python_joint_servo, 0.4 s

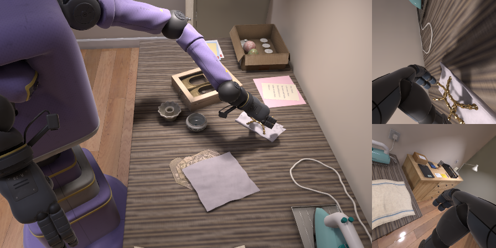R joints 110 9 -98 87 -112 78 -99, 552 15 359, 0 0 -100, 100 0 0, 83, tips 17 -11 104, 26 92 107, 7 92 107. L joints 2 67 -20 76 11 -48 31, 377 723 59, -26 64 -73, -95 -29 8, 74, tips 17 5 106, 26 -85 107, 7 -85 107. Torso joints 372. Camera 867 75 841, -57 37 -73, 55 84 0
right.servo_j([1.911, 0.159, -1.704, 1.515, -1.950, 1.367, -1.721])
right.gripper.move(0.083)
right.move_thumb(0.017, -0.011, 0.104)
right.move_index(0.026, 0.092, 0.107)
right.move_middle(0.007, 0.092, 0.107)
left.servo_j([0.040, 1.178, -0.356, 1.328, 0.197, -0.836, 0.542])
left.gripper.move(0.074)
left.move_thumb(0.017, 0.005, 0.106)
left.move_index(0.026, -0.085, 0.107)
left.move_middle(0.007, -0.085, 0.107)
torso.move(0.372)

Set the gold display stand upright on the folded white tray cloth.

left.servo_j([-0.024, 1.323, -0.295, 1.553, 0.311, -0.996, 0.571])
